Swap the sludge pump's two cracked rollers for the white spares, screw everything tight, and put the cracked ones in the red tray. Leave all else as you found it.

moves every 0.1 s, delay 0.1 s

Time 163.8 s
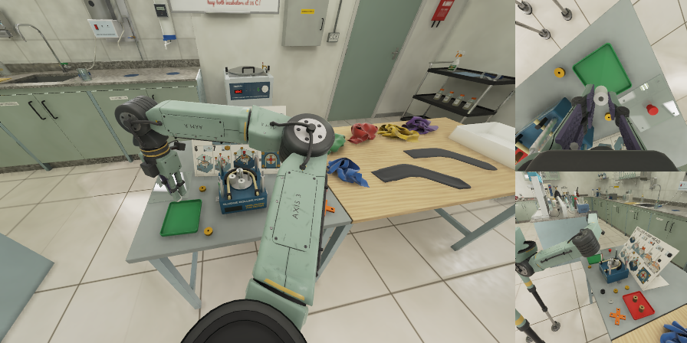C540 R440598345499600501416499555022e529548321

R552475524499535499500e532499484
R554483526499529499500
R556489527500519499500
R556495527500510500500
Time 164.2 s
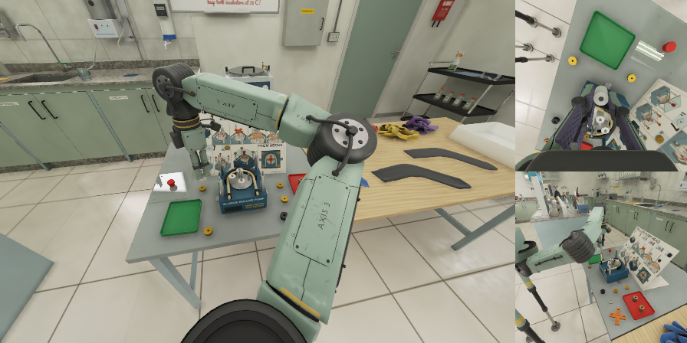C540 R463588355500600500451500587022e542547313

R556502527
R555508526
R546514521
R533518515e514507492
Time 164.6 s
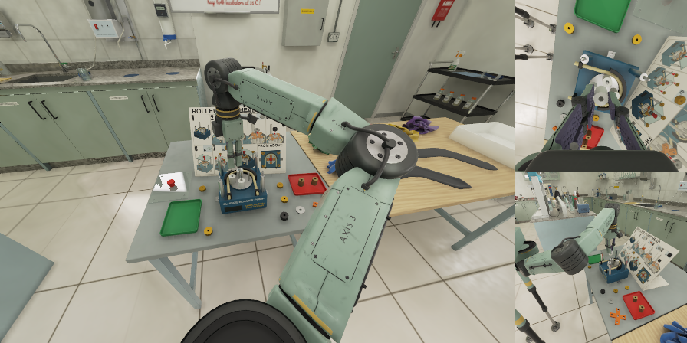C540 R484589365499600500456500590022e551550308

R518518509
R506516503
R501515500
R500513500
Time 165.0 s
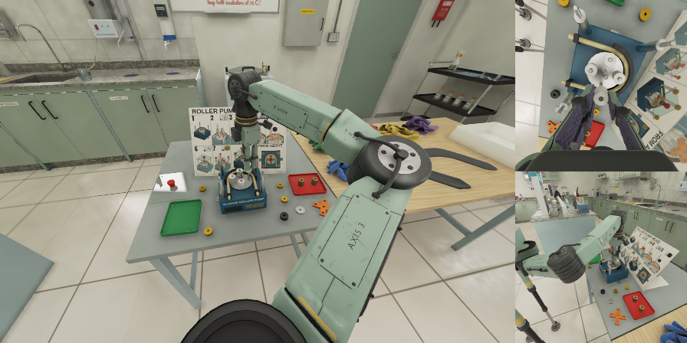C540 R493597369500600500456500590022e556554306

R499507500
hold
R500500500
R500500500
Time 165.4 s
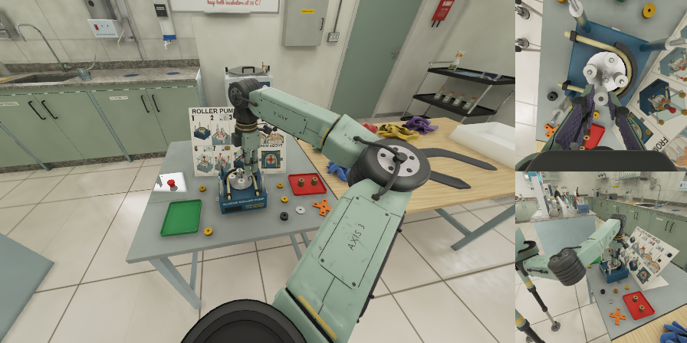C540 R493600369500600500456500590022e556554306

R500501500
R500508500
R500515500
R500518500500501500500
R500517500500501500510
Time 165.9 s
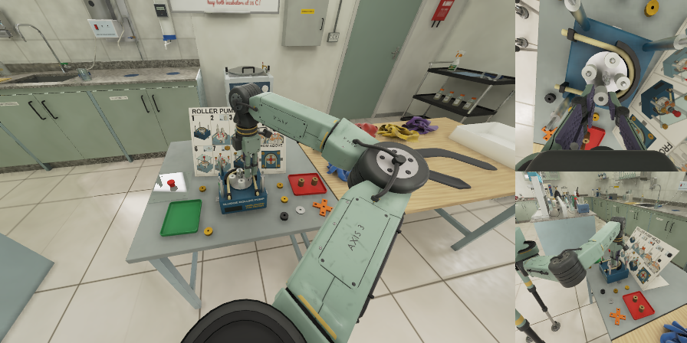C540 R493605369500600500456500590022e557557306

R500510500500500500509
hold
hold
hold
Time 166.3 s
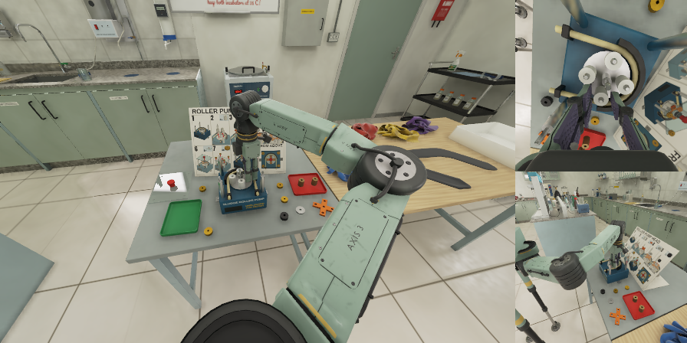C540 R493607369500600500456500590031e557558306

R500501500
hold
hold
hold
R500488500
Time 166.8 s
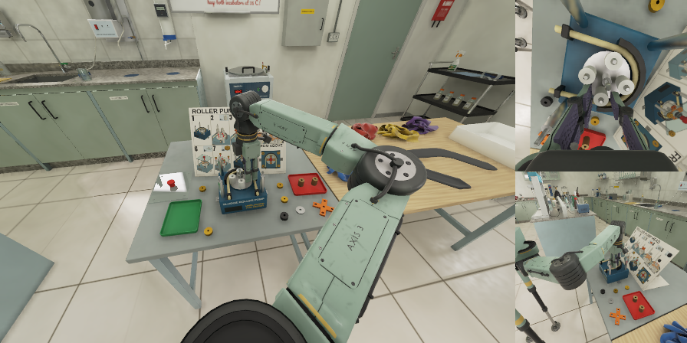C540 R493608369500600500456500590031e557558306

R501476500500496500540
R506467498500477500540
R515466497500456500540
R528473494500445500540
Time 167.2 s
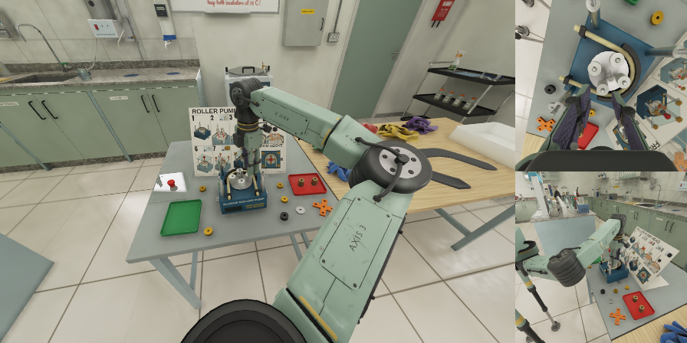C540 R496595368500600500429500570043e557555305

R539484491500444500540e521516485
R545495489500445500540e524519481
R547502489500445500534e524508474
R547507489500445500500e523507472
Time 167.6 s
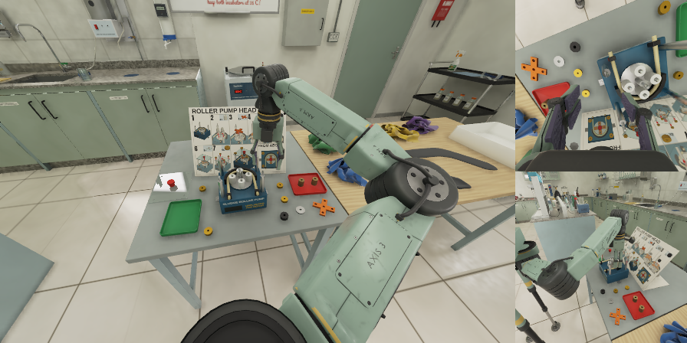C540 R511591364499600500400499506073e564559299

R546509489500445499500e521505471
R545512489500445499500e520508471
R545514489500444500500e518514475
R544517489499445500500e516510473
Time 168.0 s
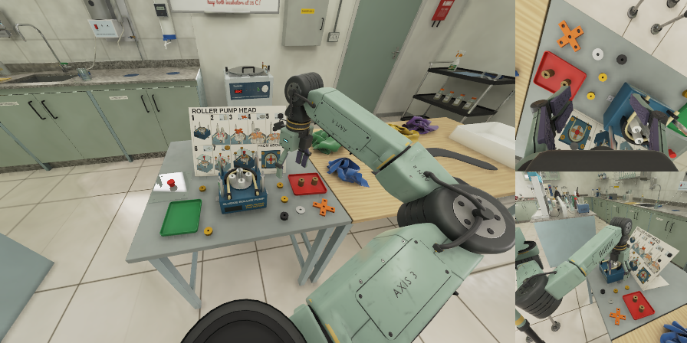C540 R534596359499600501435500424094e576565284

R543519490500446499500e514509474
R541520490500446500500e512505473
R540524491500446500500e511509475
R538529492500444499500e509501473
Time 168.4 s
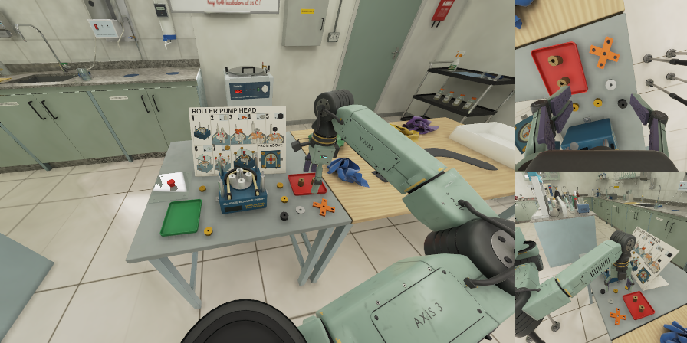C540 R552606354499600500510500401094e581568272

R532534492500444500500e506495477
R526538493500443500500e506508483
R518542496500443500500e507525488
R510538498501456500500e505525494
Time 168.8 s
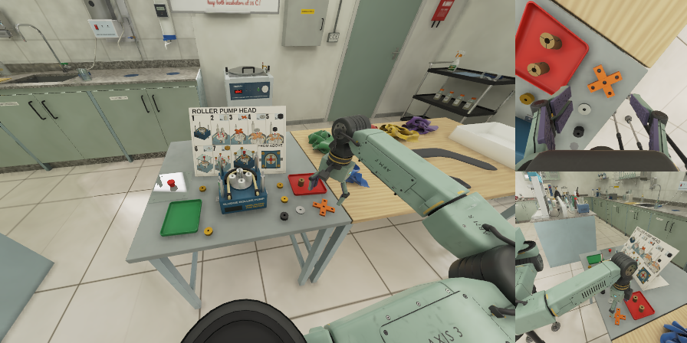C540 R563622351499600500581500441094e584573264

R503527499501477499500
R500515499500491499500
R500507500
R500501500500500500500
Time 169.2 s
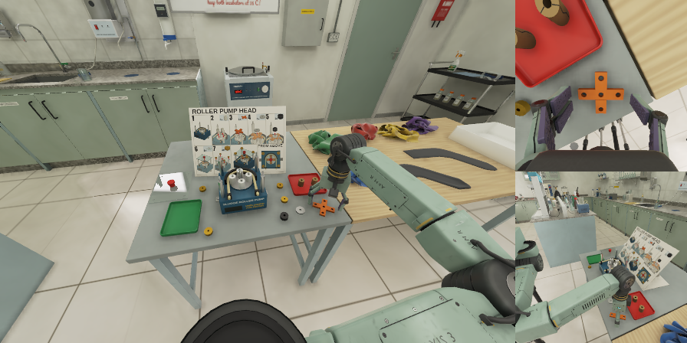C540 R564630351500600500592500460094e584577264

hold
hold
R500504501
R500510501500500500477
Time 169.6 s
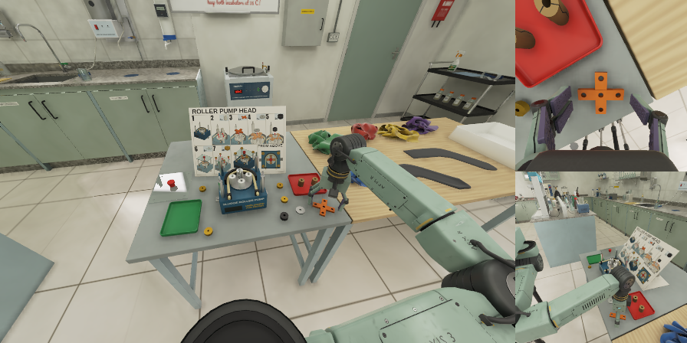C540 R564631351500600500592500460094e585577264

R500510500
R500506500
hold
hold
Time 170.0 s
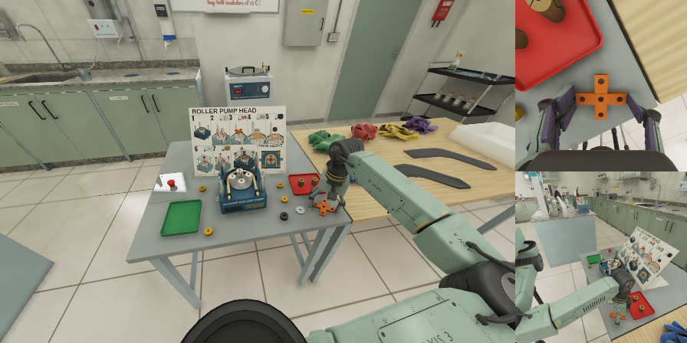C540 R564634351500600500592500460080e585579264

hold
hold
hold
hold
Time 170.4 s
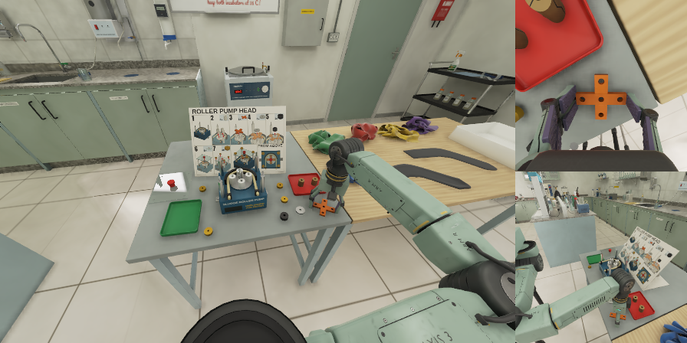C540 R564634351500600500592500460079e585579264

hold
R500488500500499500500
R499475500
R495459501500498500500
R489449502500496500500
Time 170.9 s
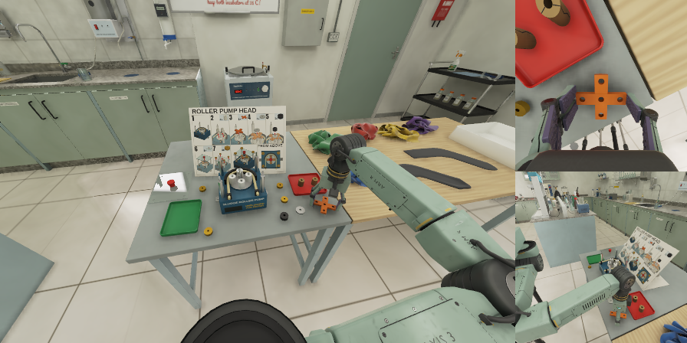C540 R563626351500600500592500461079e584574264

R479444504500493500500e490461511
R469446506500491500500e486456514
R460452508500490500500
R454460509500489500500
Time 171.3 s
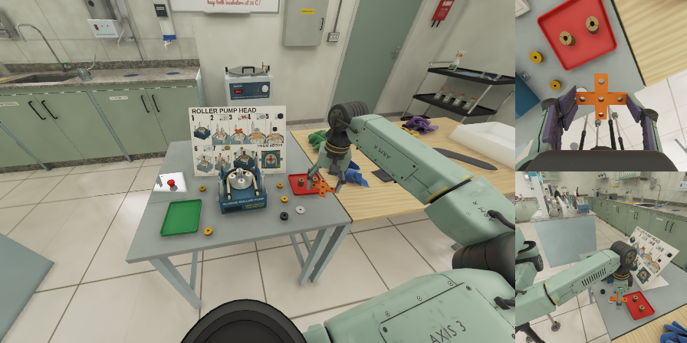C540 R553603353501600500596500471079e579558270

R448468511499488501500
R445474511499487501500
R443481511500487500500
R440486512501487500500
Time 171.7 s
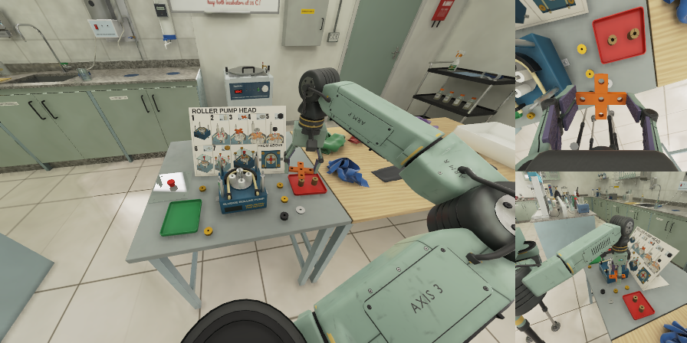C540 R530589358500600500599500489079e571551284

R439492512500488500500
R437497513500488501500
R440505512500490501500
R443511511501491501500
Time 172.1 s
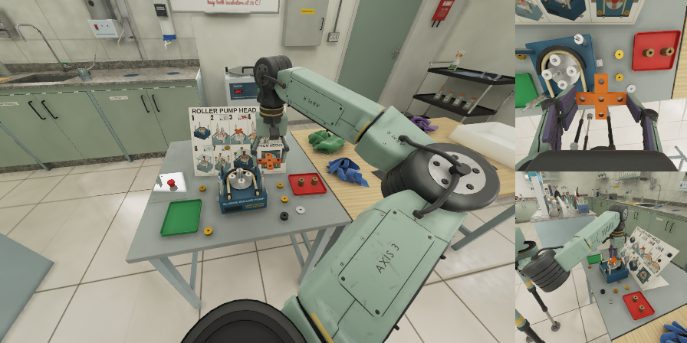C540 R504587364500600499600500507079e559549300

R452518509501493500500
R466522507500495500500
R483521504
R495517501
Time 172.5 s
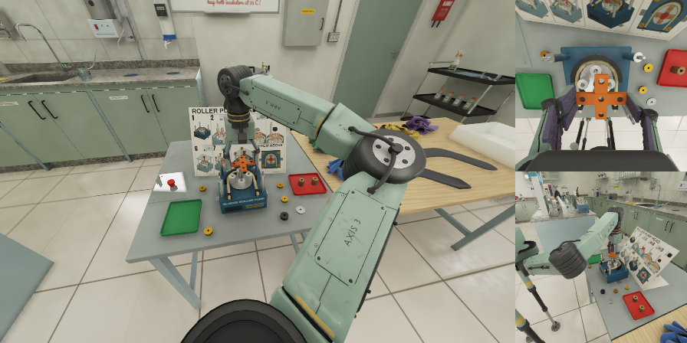C540 R486594368501600499599500517079e551552309

R500515500
R500513500
R500508500
hold
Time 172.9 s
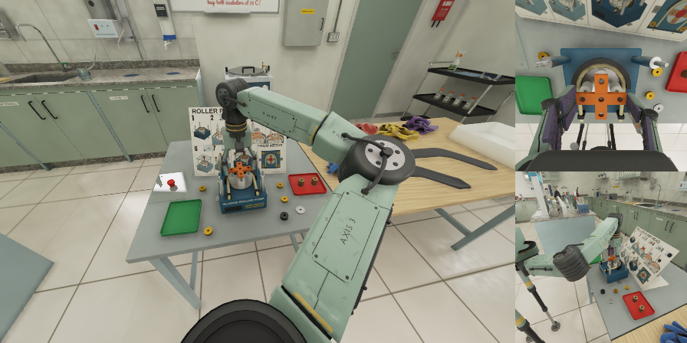C540 R485601368500600500599500517079e552555309

hold
R500504500
R500509500
R500510500
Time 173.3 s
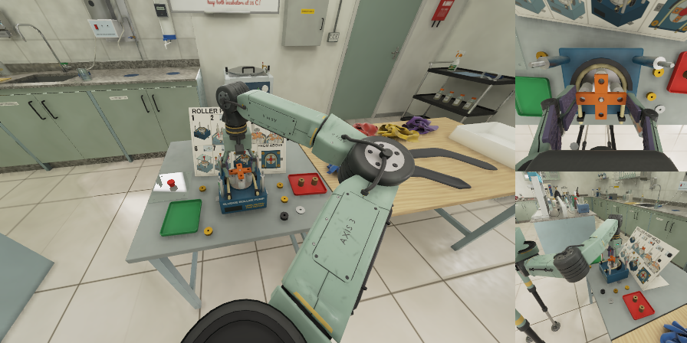C540 R485602368500600500599500517079e553555310

R501509500500500500515
R501506500
R500503500
hold
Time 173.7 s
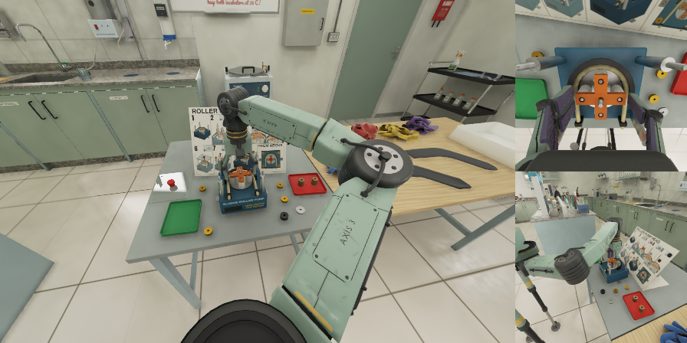C540 R485605368500600500599500517094e553557310

hold
hold
R502491500
R505482498500500500460
R517475494500502500460
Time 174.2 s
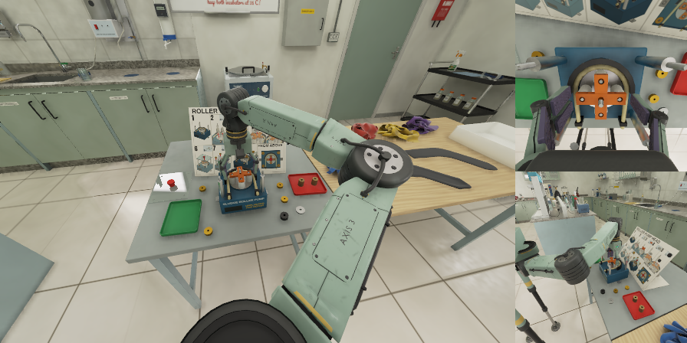C540 R486603368500600500599500517094e553555309

R531473490500504500460
R544473486500506500460
R551475483500507500500
R555480482500507500500
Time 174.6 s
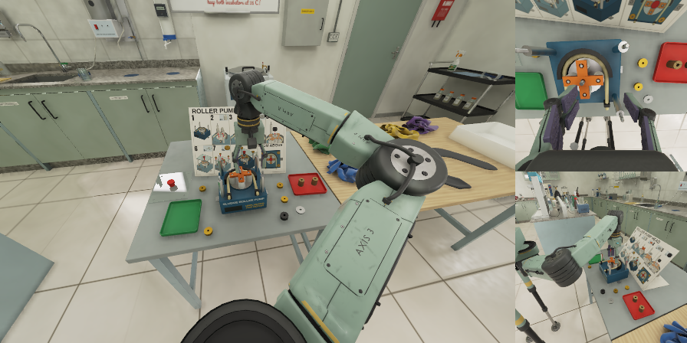C540 R500592363500600500599500510066e562551297

R558487481500508500500
R558500481499507500500
R554514482499505500500
R547530485
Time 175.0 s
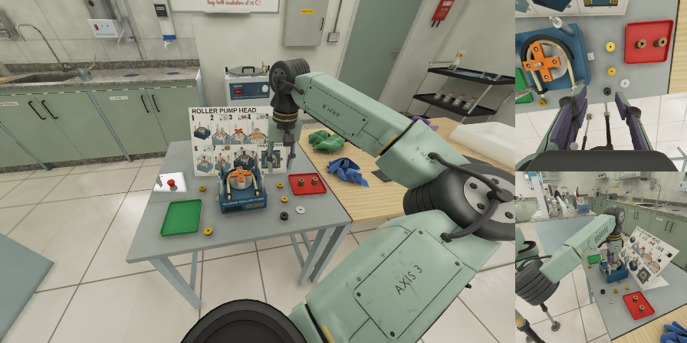C540 R524588354499600501600501500047e574555280

R538543487e519524473
R528553490e516526477
R518557494
R510556497
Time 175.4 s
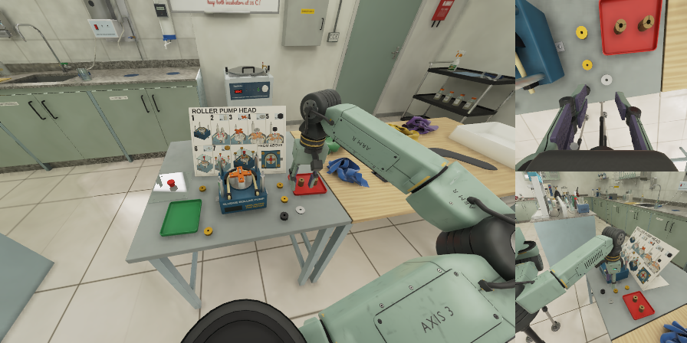C540 R539608349499600500600501499047e581567270

R504549499
R501538499
R500524499
R501512500
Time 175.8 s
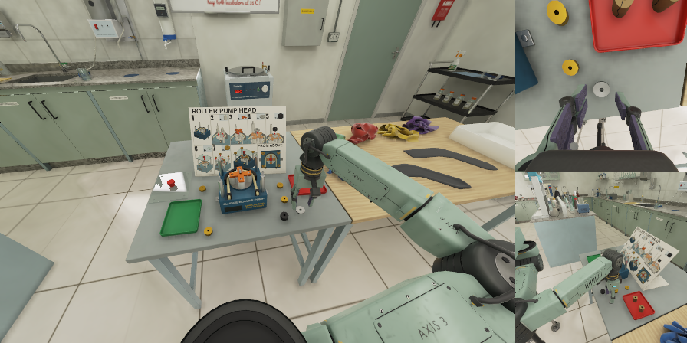C540 R541627348500600500600500499047e583575269

hold
R500500500
hold
R500501500
R501507500
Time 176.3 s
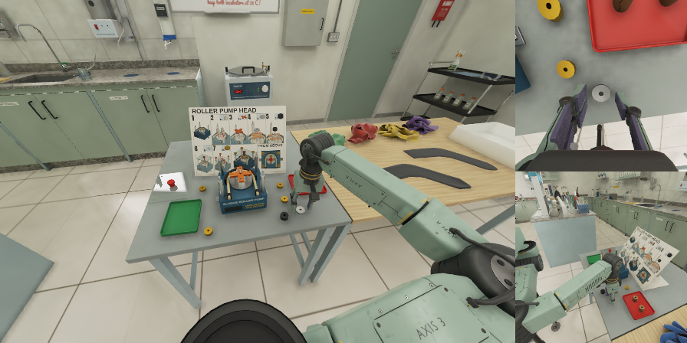C540 R541629348500600500600500499047e583576269

R501512500
R500509500
hold
hold
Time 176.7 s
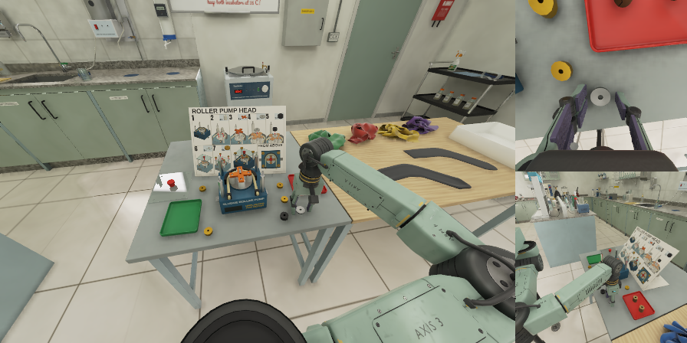C540 R541632348500600500600500499047e583577268

R500500500500500500478
hold
hold
R500501500
hold
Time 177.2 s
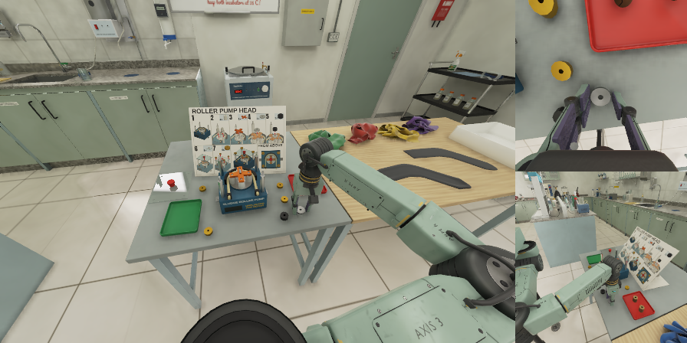C540 R541632348500600500600500499032e583577268

hold
R500501500500500500492
hold
hold
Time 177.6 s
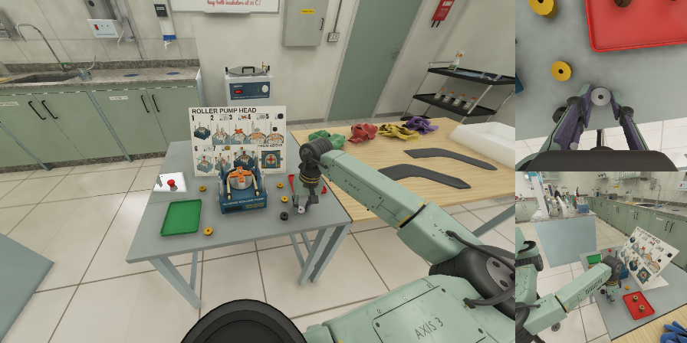C540 R541632348500600500600500499031e583577268

hold
R500490500
R500477500
R498460501
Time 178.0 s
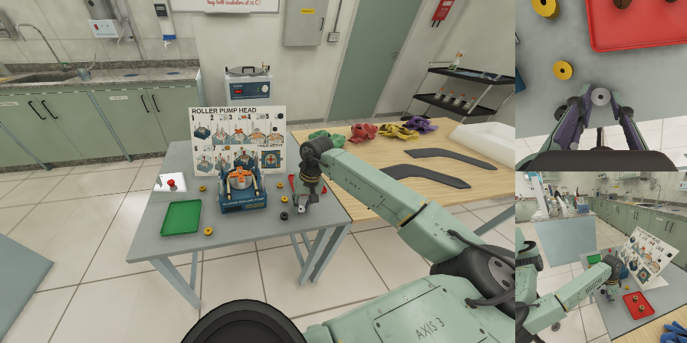C540 R541627348500600500600500499031e583575268

R495449502
R490443504
R485442505
R476445508
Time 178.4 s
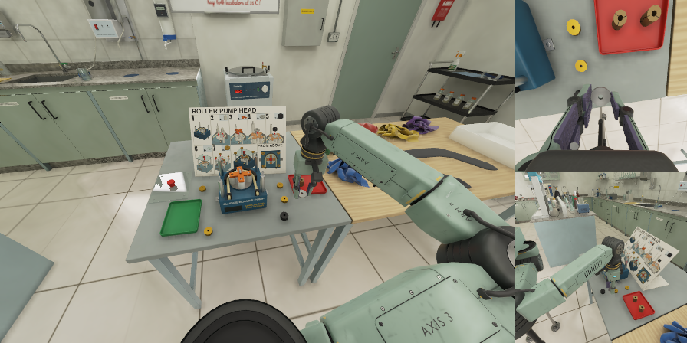C540 R537604350500600501600500499031e580563272

R467450511
R457462514
R449473517
R443486519
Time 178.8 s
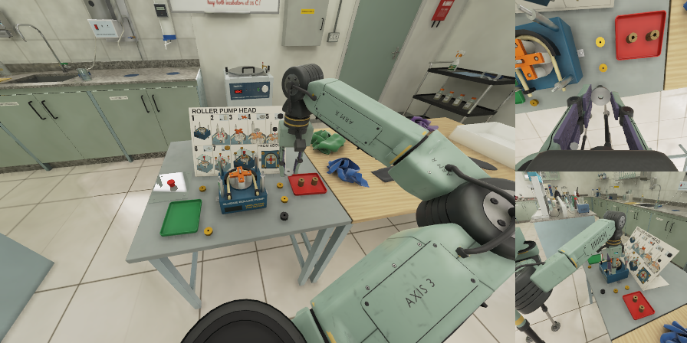C540 R520587356500600500600500499031e570552286

R442498519
R441508519e468493537
R445514518
R455518515
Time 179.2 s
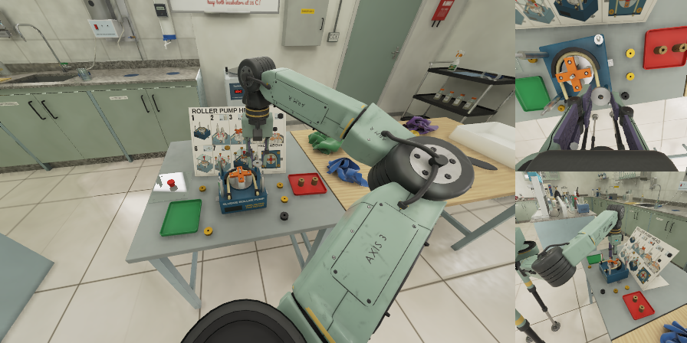C540 R498588363500600499600500499031e560549298

R465519512
R480518507
R492515503
R499514501
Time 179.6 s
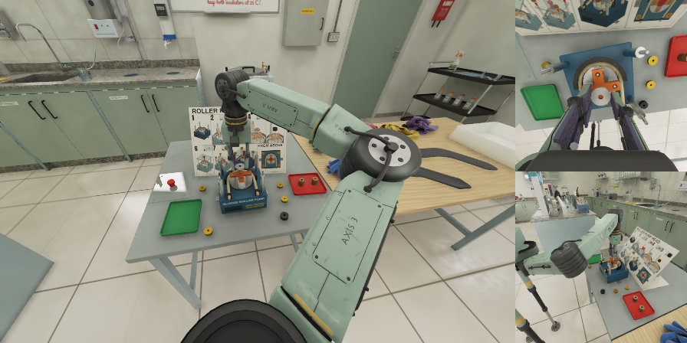C540 R485596368500600500600500499031e552551308

R501513500
hold
R500502500
R500500500
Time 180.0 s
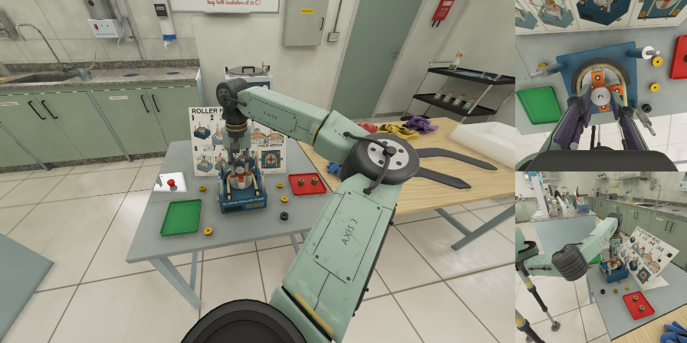C540 R485599368500600500600500499031e553553309

hold
R500501500
R500504500
R500508500500500500516
R501507500
R501503500
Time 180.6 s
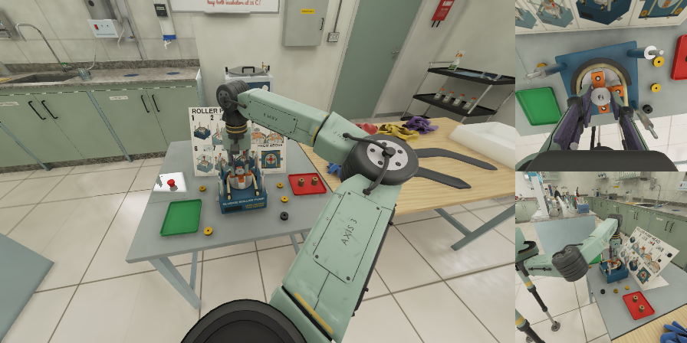C540 R485602368500600500600500499034e553554309

R500501500
hold
hold
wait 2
R500489500
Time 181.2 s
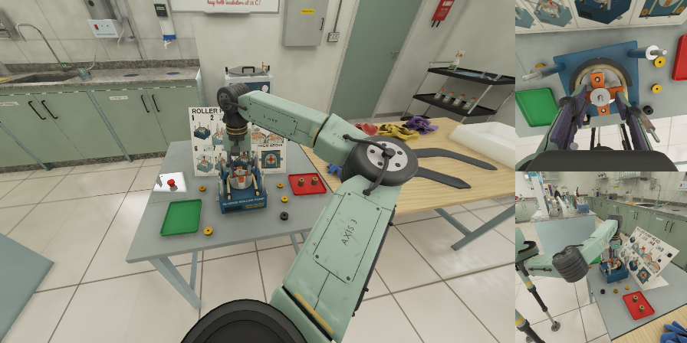C540 R486602368500600500600500499047e553554309

R503477498500500500495
R513468491500499500500
R525466483500498500500
R538472475500498500500
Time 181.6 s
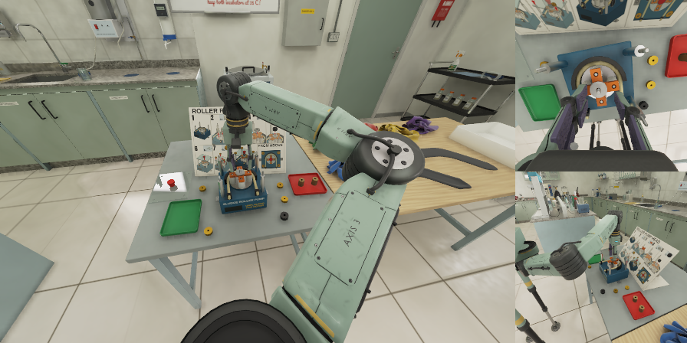C540 R489592365500600500600500500042e556549304

R546481469499497500500e532495461
R548497467499497500500
R548511467499497500500
R544528471
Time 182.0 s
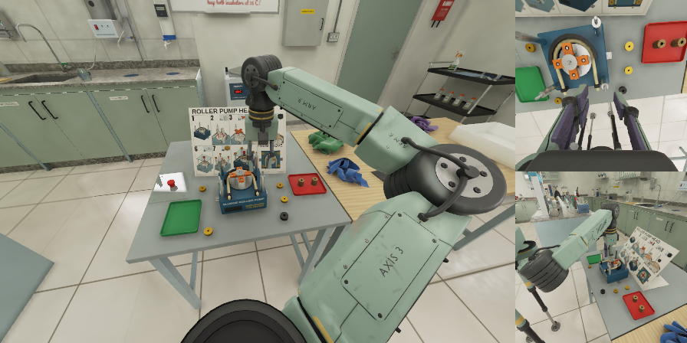C540 R508587352499600501600500504042e570552286

R537541475
R527551481
R519556487
R510554493e510526488
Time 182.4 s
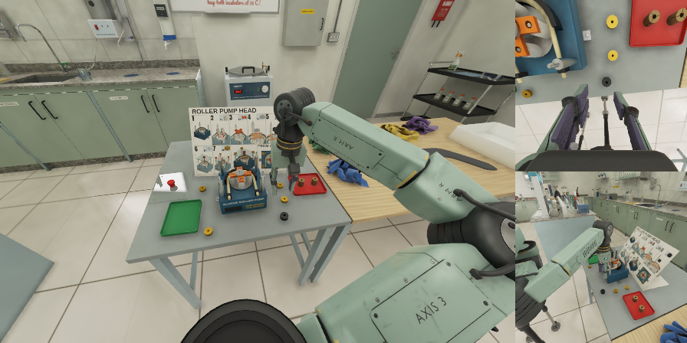C540 R522605342499600500600501505042e580565273

R505548496e507522492
R502537498e504515496
R501524499e502511499
R500512500
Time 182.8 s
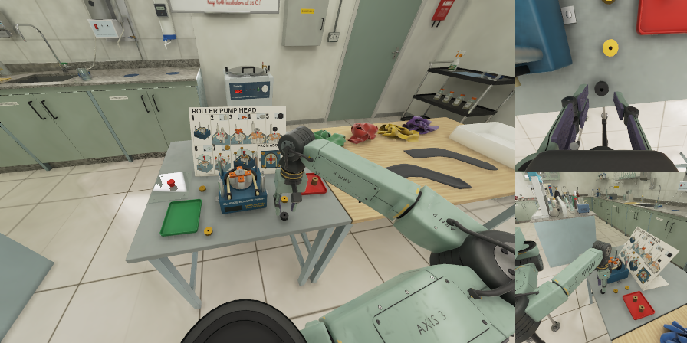C540 R524622340499600500600501505042e582571271

hold
hold
hold
hold
R500506500
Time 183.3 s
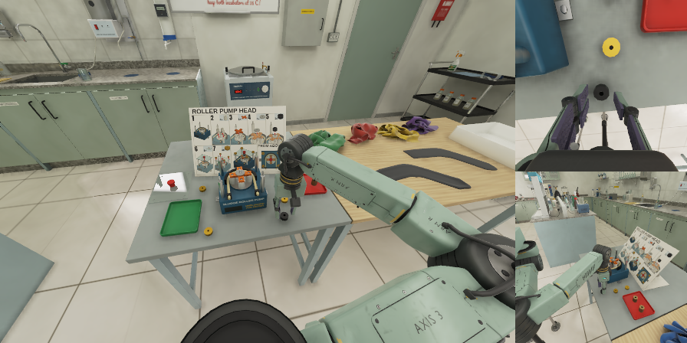C540 R525625340500600500600500505042e582573271

R500513500
R500514500
R500511500
R500506500
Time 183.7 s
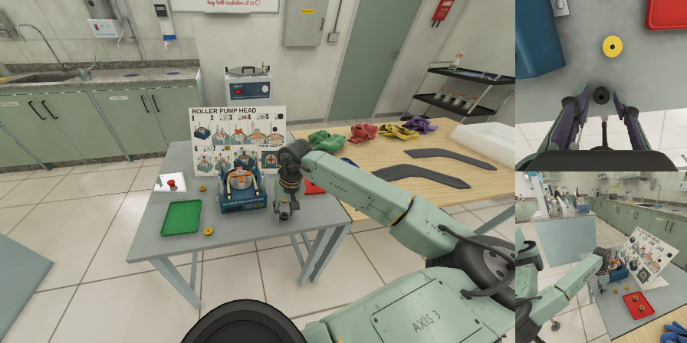C540 R524630340500600500600500505042e582576271

hold
hold
R500500500500500500478
R500501500
